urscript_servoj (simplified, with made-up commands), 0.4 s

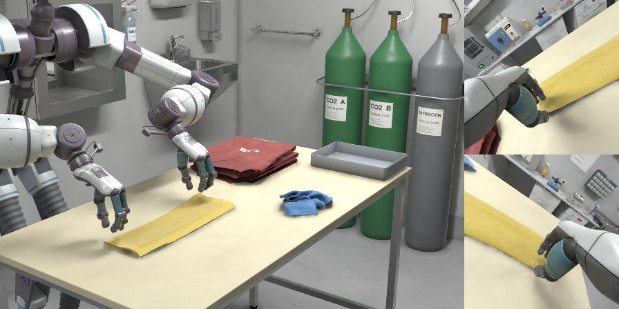R joints 80 63 -81 126 25 -68 76, 632 -233 57, 9 -1 -100, 100 -4 9, 29, tips 21 33 154, 30 83 155, 6 83 154. L joints 71 51 -71 127 20 -82 76, 625 143 56, 9 1 -100, -99 -7 -9, 29, tips 21 -33 153, 30 -82 154, 6 -83 154. Torso joints 472. Base. Camera 1883 -1396 764, -56 77 -29, 81 59 0
right: servoj([1.4033, 1.1001, -1.4101, 2.1975, 0.4278, -1.1887, 1.3327])
right: rq_move(193)
right: set_thumb([0.021, 0.033, 0.154])
right: set_index([0.030, 0.083, 0.155])
right: set_middle([0.006, 0.083, 0.154])
left: servoj([1.2409, 0.8842, -1.2315, 2.2098, 0.3442, -1.4334, 1.3252])
left: rq_move(194)
left: set_thumb([0.021, -0.033, 0.153])
left: set_index([0.030, -0.082, 0.154])
left: set_middle([0.006, -0.083, 0.154])
set_torso([0.472])
set_base([0.000, 0.000, 0.0000])

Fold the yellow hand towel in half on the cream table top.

right: servoj([1.3944, 1.0943, -1.4432, 2.1825, 0.3870, -1.1668, 1.3599])
right: set_thumb([0.021, 0.034, 0.153])
left: servoj([1.2130, 0.8801, -1.2419, 2.1910, 0.3081, -1.4081, 1.3331])
left: rq_move(193)
left: set_thumb([0.021, -0.034, 0.153])
left: set_index([0.030, -0.083, 0.154])
